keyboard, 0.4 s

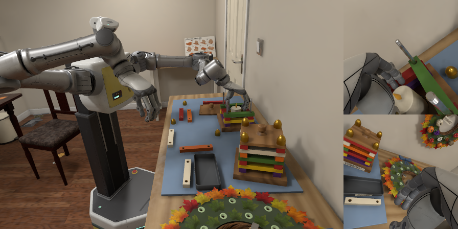R -105 298 668, 0 100 0, 78 0 -62, 30, tips 15 27 134, 25 73 135, 7 74 135, -11 74 132. L 290 463 1024, 0 100 0, -100 0 5, 60, tips 12 -13 134, 25 -89 136, 7 -89 136, -11 -89 132. Base. Camera 558, -3 42 91, 100 8 0

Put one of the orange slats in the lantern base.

R> d39 f28 w30 e7 z2 thumb 0 -1 0 index 0 1 0 middle 0 1 0 ring 0 1 0 L> r62 w1
